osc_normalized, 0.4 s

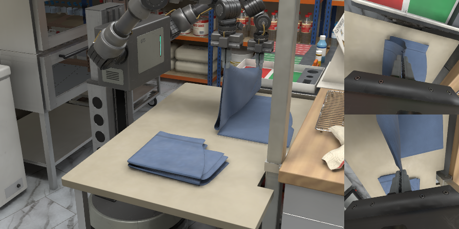R 574 -159 1105, 0 0 -100, 100 9 0, 3. L 553 265 978, 0 0 -100, 100 9 0, 4. Base. Camera 1258 -1701 1628, -47 79 -40, 86 51 -1

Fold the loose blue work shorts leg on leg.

[0.080, 0.005, -0.105, 0.000, 0.000, 0.000, 0.90, 0.034, 0.009, -0.044, 0.000, 0.000, 0.000, 1.00, 0.000, 0.000, 0.000]
